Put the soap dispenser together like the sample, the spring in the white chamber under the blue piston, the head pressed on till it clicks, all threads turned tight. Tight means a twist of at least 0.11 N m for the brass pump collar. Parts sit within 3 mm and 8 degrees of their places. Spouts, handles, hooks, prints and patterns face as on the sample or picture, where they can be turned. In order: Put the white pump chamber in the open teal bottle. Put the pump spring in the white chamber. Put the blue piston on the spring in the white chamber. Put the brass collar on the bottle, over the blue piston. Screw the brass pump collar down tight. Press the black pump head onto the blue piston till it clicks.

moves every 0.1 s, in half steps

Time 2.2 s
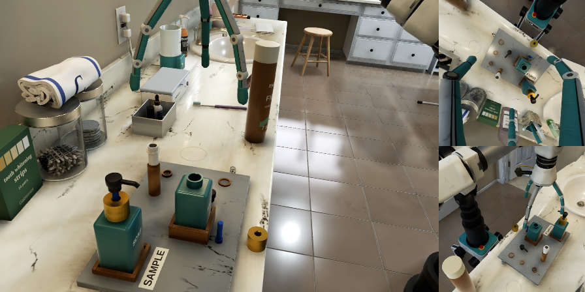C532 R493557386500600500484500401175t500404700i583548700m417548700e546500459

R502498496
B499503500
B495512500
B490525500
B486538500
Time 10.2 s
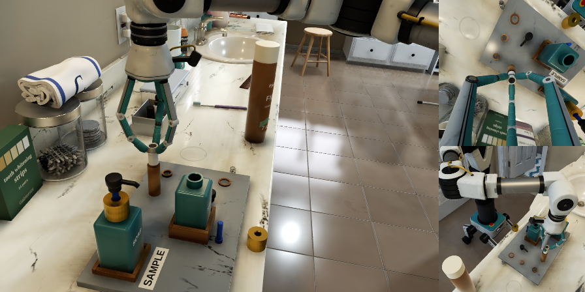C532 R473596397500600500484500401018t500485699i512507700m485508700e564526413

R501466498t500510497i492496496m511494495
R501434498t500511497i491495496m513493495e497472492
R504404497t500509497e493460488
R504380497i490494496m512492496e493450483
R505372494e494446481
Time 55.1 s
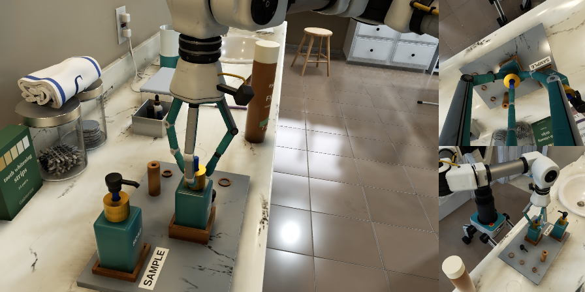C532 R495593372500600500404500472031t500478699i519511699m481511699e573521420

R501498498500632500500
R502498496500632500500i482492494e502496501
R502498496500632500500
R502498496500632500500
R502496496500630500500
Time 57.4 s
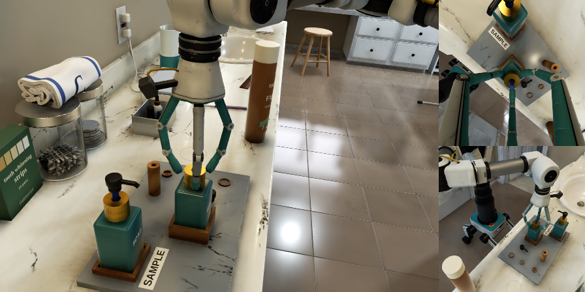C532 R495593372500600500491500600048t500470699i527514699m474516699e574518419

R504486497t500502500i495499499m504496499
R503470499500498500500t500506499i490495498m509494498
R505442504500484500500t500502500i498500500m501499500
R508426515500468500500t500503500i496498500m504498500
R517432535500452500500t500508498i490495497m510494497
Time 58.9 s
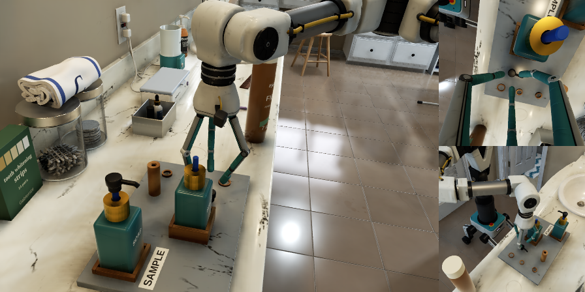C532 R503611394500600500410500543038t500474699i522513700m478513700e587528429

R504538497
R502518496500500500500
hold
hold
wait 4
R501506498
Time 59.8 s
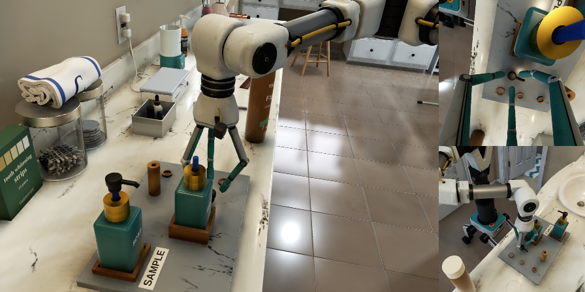C532 R503615393500600500410500543038t500474699i522513700m478513700e587530429

R501514498
R501522498
R502524496t500502500i497498500m503498500
R502520496t500504500i495497500m505497500
R502514496t500504500
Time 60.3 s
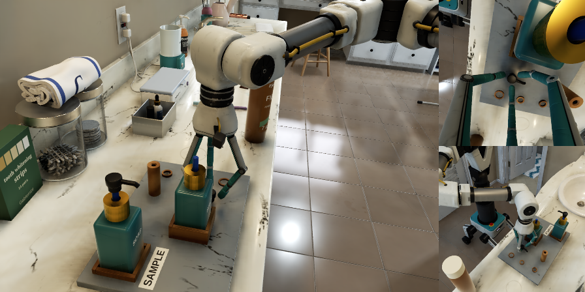C532 R503620393500600500410500543031t500477699i518511700m482511700e586531429

R501506498t500504500i495497500m505497500
Rt500504500i495497500m505497500
Rt500504500i495497500m505497500
R504498497t500504500i495497500m505497500
Rt500500501i498499499m502499499
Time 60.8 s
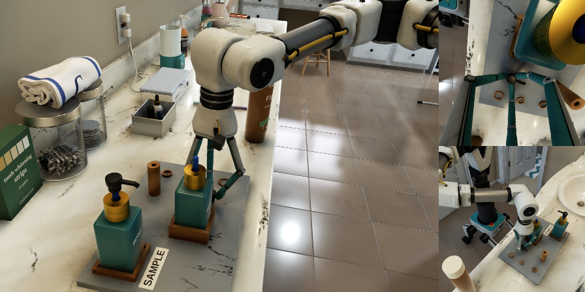C532 R503620393500600500410500543020t500482700i514508700m486508700e586532429

R504496497t500513495i482490492m518490492
R501484498t500527488i465480481m535480481
R501464498500498500500t500537482i454474472m546474472
R501436498500492500500t500535484
R502416496500482500500i455473472m544472472
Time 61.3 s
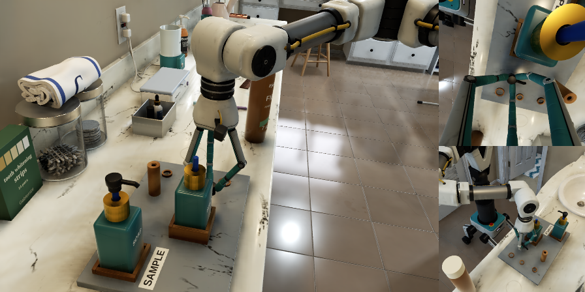C532 R503614393500600500409500541016t500486697i512508699m489508699e587530429

R501408494500452500500t500533486e501470498
R500410491498420499500e495470496
R498414486499396497500e493470492
R495418482499386497500e488474492
R495424478499384497500e484474488
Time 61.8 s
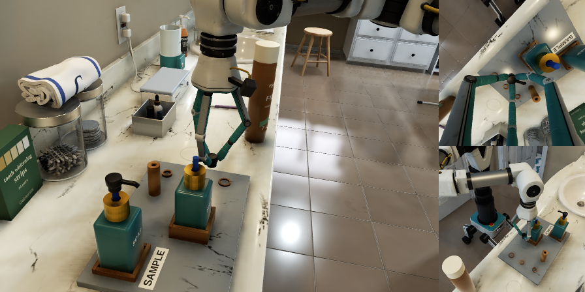C532 R502595391501600500402501479016t500486697i512508699m488508699e586524428

R496432476499382497500
R492432476496382498500
R495436473496382498500
R496438471496384498500e479484488
R494440471496384498500e477480484
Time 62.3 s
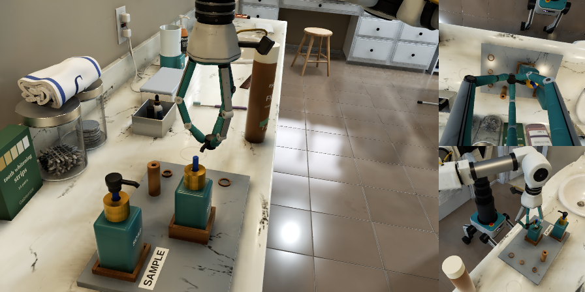C532 R501582386503600499453500412016t500486697i512508699m488508699e582520425

R493438468496384498500e477482482
R492438465496382498500e474486481
R491440463496382500500e470486479
R491444460494382499500e471482477
R490446453494384499500
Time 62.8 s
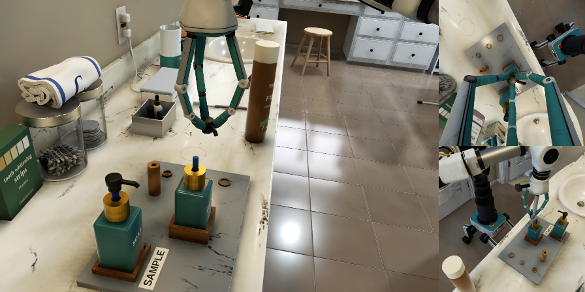C532 R499570379505600499537497407016t500486697i512508699m488508699e577516421

R489452450494386499500
R487474445496390500500
R487502449496398500500
R491534463496412500500e478522490
R497554479496428500500
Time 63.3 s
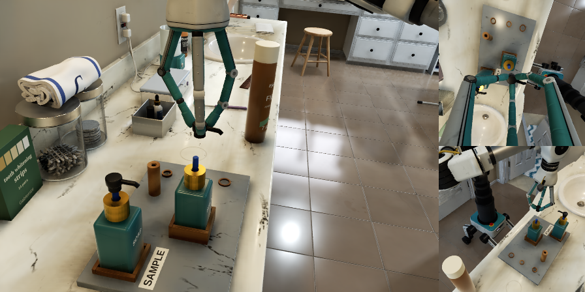C532 R496569369506600499591494458016t500486697i512508699m488508699e569516415

R501556489496454500500
R503544495
R504524497
hold
R503500499t500532486
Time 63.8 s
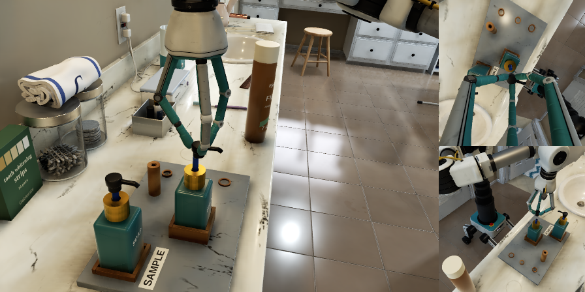C532 R496577369506600498596493472016t500486697i512508699m488508699e569520416

hold
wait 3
R500498504
R497498512500502500500
R494498517500504500500
R494500517
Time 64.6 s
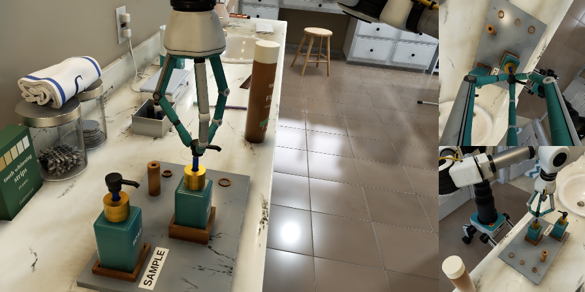C532 R495577371507600498595493471016t500485697i512508699m488508699e569520417

R497504510
R500510504
R502512501
R501514498
R501514498t500532487i455472471m544471471
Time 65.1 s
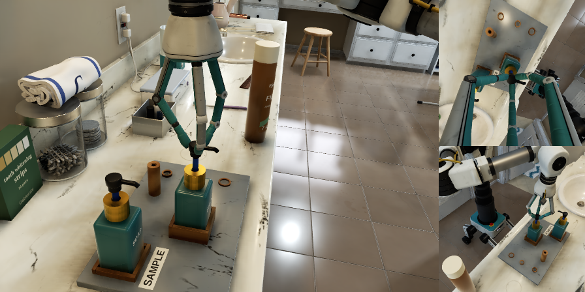C532 R495579372507600498595493470016t500485697i512508699m488508699e570522417

R502516496
R504518497
R504526497
R502532496
R501540498e501512503
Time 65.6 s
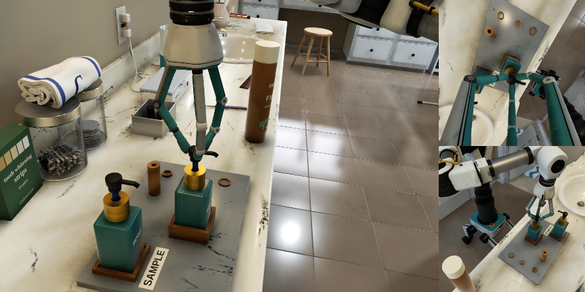C532 R495582372506600498595494470016t500485698i511507698m488507698e570523418

R501544498t500534484i456474473m544474473
R503542499
R503544499
R502544501
hold
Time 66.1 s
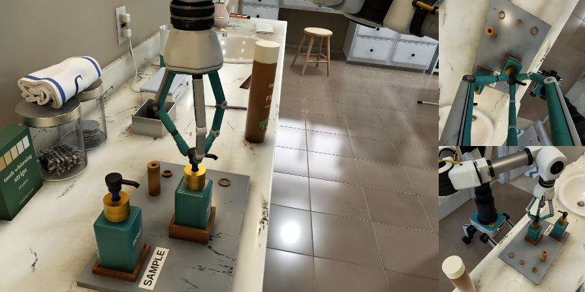C532 R494583372505600498595495470016t500486696i511509697m488508698e570523418

hold
hold
hold
hold
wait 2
R503524499
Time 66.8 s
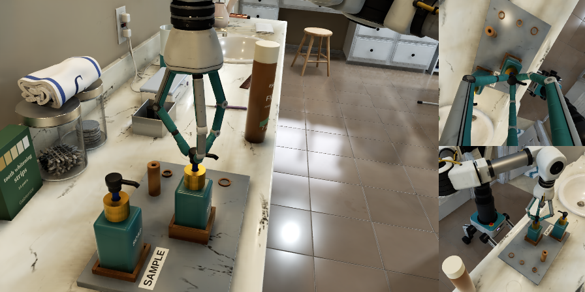C532 R495583372505600498595495470016t500487695i512509697m489509697e570523418

R503508499t500524491i466478483m534478483
R503502499t500509497i488492496m512492496
R503500499t500499500i500501500m500501500
Ri501501500m499501500
Rt500499500i501501500m499501500
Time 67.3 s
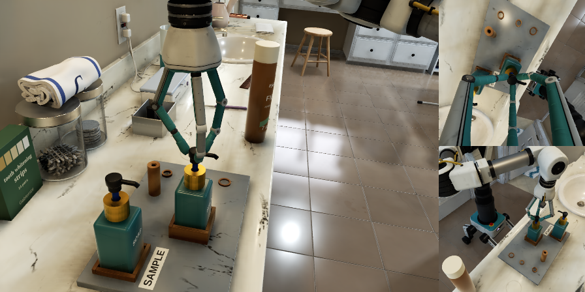C532 R495583372506600498595493470020t500485696i514510698m487511698e570523418

Rt500498500i501500500m499500500
R504498495t500493501i506503500m494503500
Rt500488502i510504500m490504500
Rt500490503i509503501m491503501
Rt500495502
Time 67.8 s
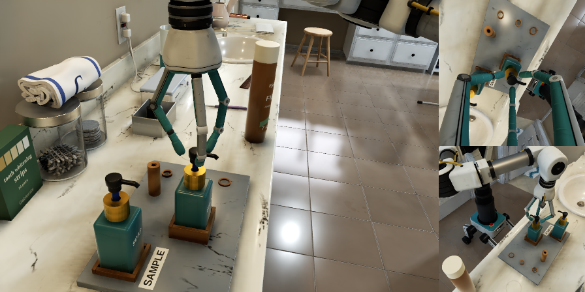C532 R495583372506600498595493470041t500473698i523514698m477514699e570523418

hold
hold
R501486498t500496500i503502500m497502500
R504468497t500490500i508505500m492504500
R506436496t500487500i511506500m489506500
R513410495e503464495
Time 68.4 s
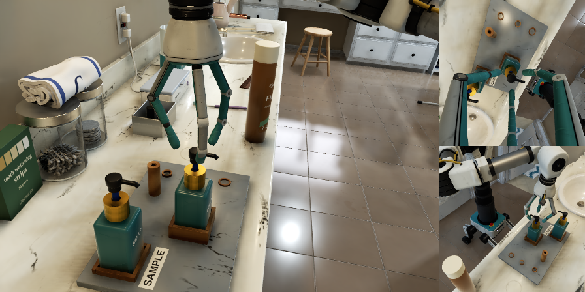C532 R495578372506600498595493470060t500463699i531518699m469518699e570521417

R523398493
R533402492e521440499
R533424492e522444500
R525448494
R513472495
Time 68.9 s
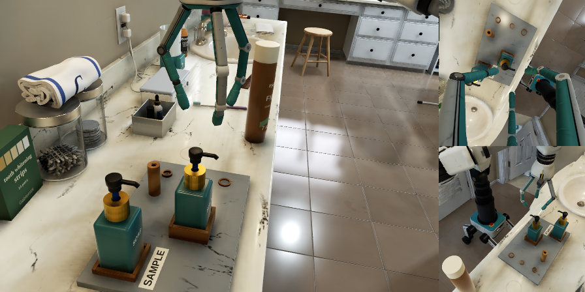C532 R500560371506600498595494470069t500459699i535520699m465521699e573510417

hold
R504496497
hold
hold
hold
